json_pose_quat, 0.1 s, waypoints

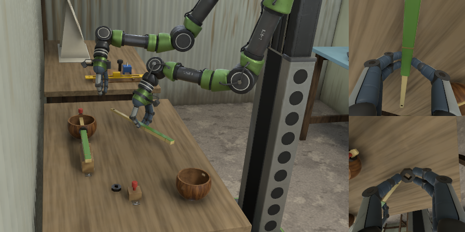R 627 -222 118, -3 8 -100, -37 -93 -6, 23, tips 0 -20 144, 12 20 146, -12 20 146. L 491 -1 56, 0 0 -100, 87 50 0, 15, tips 0 16 143, 12 -17 146, -12 -17 146. Base. Camera 823 1513 798, -27 -87 -41, -96 26 7
{"right": {"position": [0.627, -0.222, 0.118], "rotation": [0.036, -0.982, 0.186, 0.024], "gripper": 0.023, "thumb": [0.000, -0.020, 0.144], "index": [0.012, 0.020, 0.146], "middle": [-0.012, 0.020, 0.146]}, "left": {"position": [0.491, -0.001, 0.056], "rotation": [0.001, 0.500, 0.866, 0.001], "gripper": 0.015, "thumb": [0.000, 0.016, 0.143], "index": [0.012, -0.017, 0.146], "middle": [-0.012, -0.017, 0.146]}, "base": [0.000, 0.000, 0.000]}

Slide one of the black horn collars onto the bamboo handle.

{"right": {"position": [0.601, -0.182, 0.143], "rotation": [0.138, -0.970, 0.175, 0.102], "gripper": 0.008, "thumb": [0.000, -0.002, 0.138], "index": [0.012, 0.004, 0.140], "middle": [-0.012, 0.004, 0.140]}, "left": {"position": [0.462, 0.048, 0.100], "rotation": [0.000, 0.503, 0.864, -0.003], "gripper": 0.001, "thumb": [0.000, -0.015, 0.126], "index": [0.012, 0.010, 0.134], "middle": [-0.012, 0.010, 0.134]}, "base": [0.000, -0.001, 0.001]}
